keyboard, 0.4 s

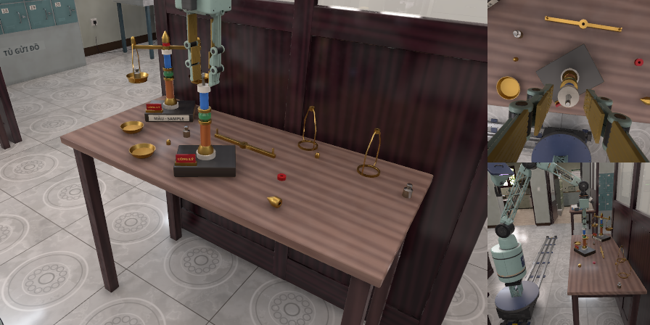R -99 318 1024, -1 100 2, 81 2 -58, 52. Base. Camera 1365, 1 50 86, 100 -2 0

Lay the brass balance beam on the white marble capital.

> d19 f28 w21 e15 x1
